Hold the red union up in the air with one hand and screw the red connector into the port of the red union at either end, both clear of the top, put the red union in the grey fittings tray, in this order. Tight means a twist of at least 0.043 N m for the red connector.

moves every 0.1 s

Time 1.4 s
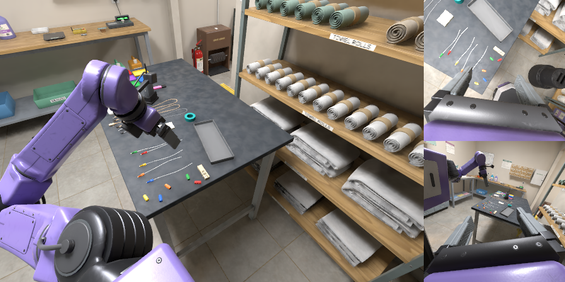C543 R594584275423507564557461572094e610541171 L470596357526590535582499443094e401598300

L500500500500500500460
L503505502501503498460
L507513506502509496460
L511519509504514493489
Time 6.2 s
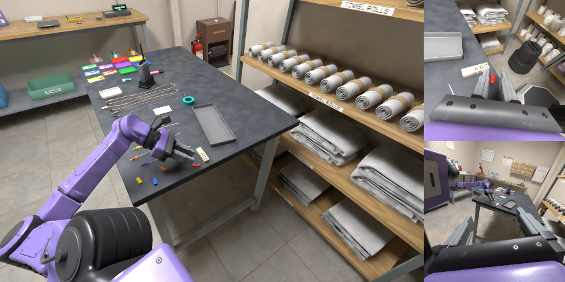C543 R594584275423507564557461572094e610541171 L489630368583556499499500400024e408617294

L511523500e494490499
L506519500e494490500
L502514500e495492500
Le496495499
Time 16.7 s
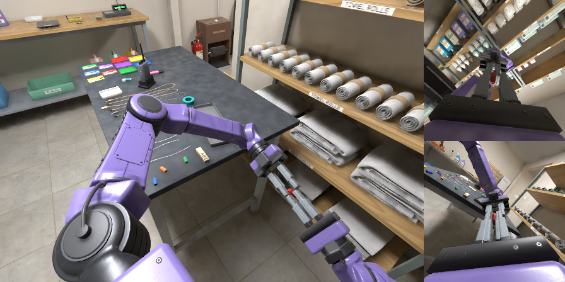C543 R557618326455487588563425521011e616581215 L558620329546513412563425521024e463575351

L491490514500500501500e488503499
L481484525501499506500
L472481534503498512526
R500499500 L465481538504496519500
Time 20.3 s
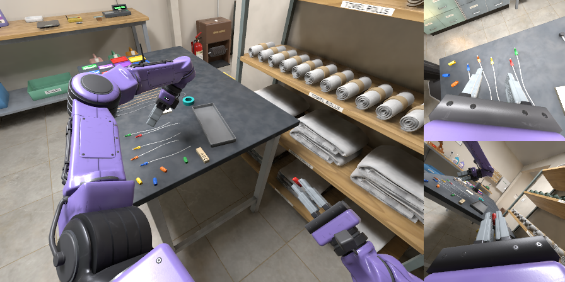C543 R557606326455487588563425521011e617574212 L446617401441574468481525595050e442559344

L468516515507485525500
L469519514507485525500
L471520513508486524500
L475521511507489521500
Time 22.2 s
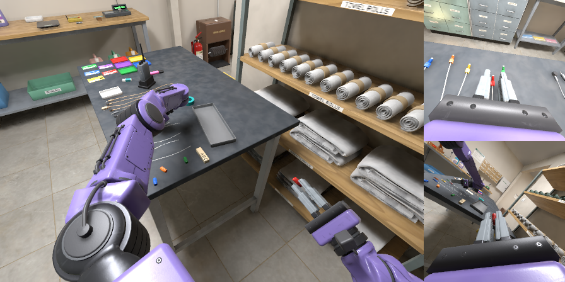C543 R557606326455487588563425522011e617574212 L429634406425550457451500587021e461579351

R500500500 L499512500
L500507500
hold
hold
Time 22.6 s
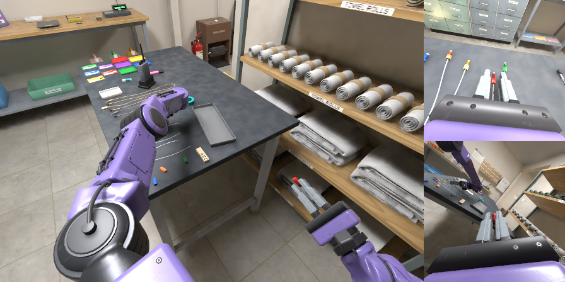C543 R557606326455487588563425521011e617574212 L429637406425550457451500587021e461582351

hold
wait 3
L499500499
L499500499499500500497
hold
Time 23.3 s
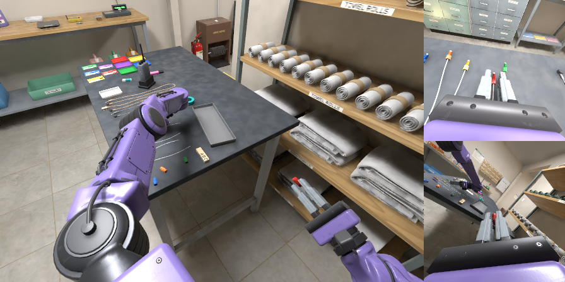C543 R557606326455487588563425521011e617574212 L428637406425550457451500587018e461582351

L499500500499500500497
L500501500500500500500
L500500500500500500497
hold
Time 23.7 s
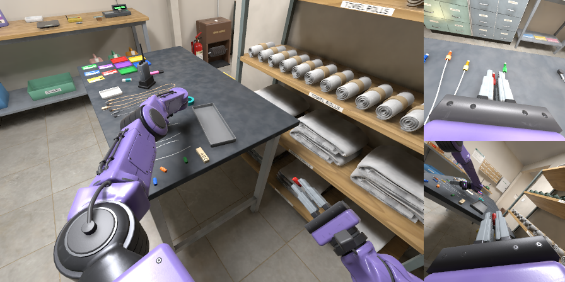C543 R557606326455487588563425521011e617574212 L428637406425550457451500587012e461582351

L500500500500500500497
hold
hold
hold
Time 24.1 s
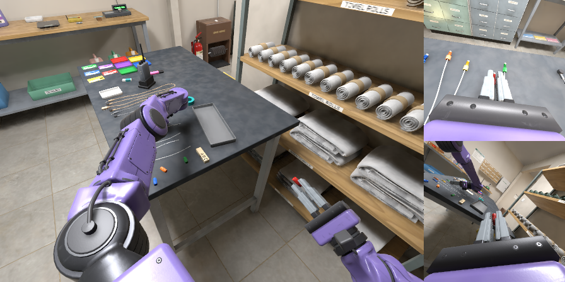C543 R557606326455487588563425521011e617574212 L428637406425550457451500587009e461582351

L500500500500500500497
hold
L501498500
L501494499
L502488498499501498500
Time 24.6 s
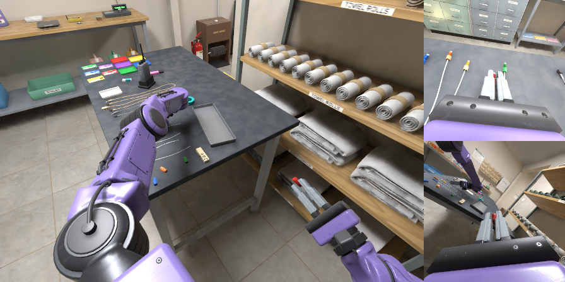C543 R557606326455487588563425521011e617574212 L429637406425550457451500587008e461582351

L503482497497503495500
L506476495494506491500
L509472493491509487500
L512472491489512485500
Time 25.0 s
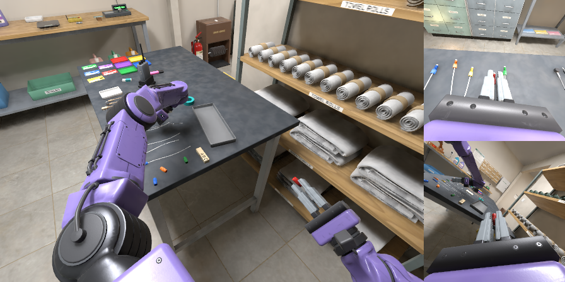C543 R557606326454487588563425521011e617574212 L430629405426554459456509590009e455572350

L514473490489513484504
L515476490488513484500
L516478490489513484506
L518480490489513484500
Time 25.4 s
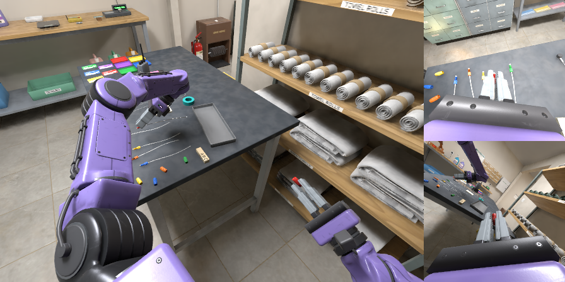C543 R557606326454487588563425521011e617574212 L435621402431562463474528593008e447562347

L519481489489514484500
L519482488489515484500
L520484488490515484500
L520486488490515484500
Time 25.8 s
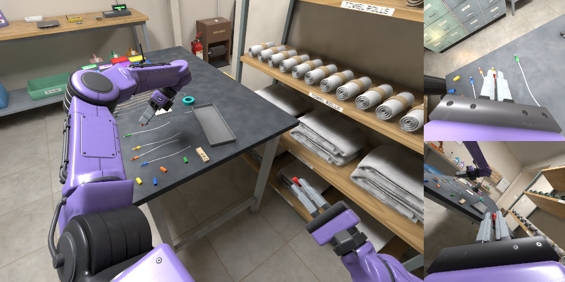C543 R557606326454487588563425521011e617574212 L442615398438571466497541591008e441557343

L521487489491515485500
L521487489491516485500
L522488488491516485500
L523488488491517485500
